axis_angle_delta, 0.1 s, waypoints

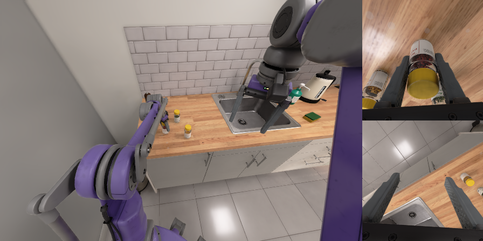R 350 0 1304, 0 0 -100, 0 100 0, 80. L 429 402 976, 17 -3 -99, 21 98 0, 43. Camera 29 42 1569, 61 36 -71, 52 -86 0

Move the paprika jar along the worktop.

right position: 0.0 0.0 0.0
left position: 0.0 0.0 -1.9; gripper: 3.3
